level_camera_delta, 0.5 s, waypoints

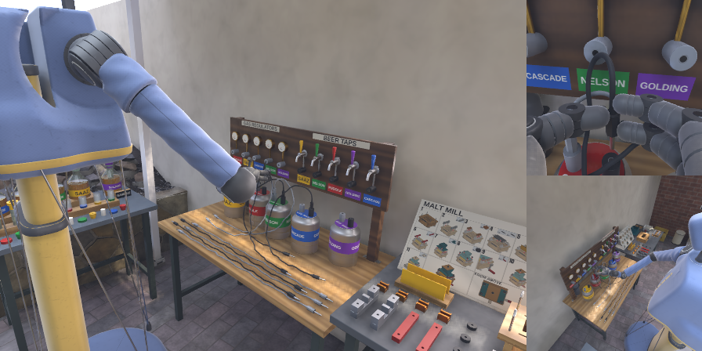R 20 540 1703, 61 21 76, 78 2 -63, 5, tips 0 -16 159, 15 8 160, -15 14 160. Base. Camera 845, 1 31 95, 100 -2 0

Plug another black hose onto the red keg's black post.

R501502501500500500495t500524483i500480487m500480489
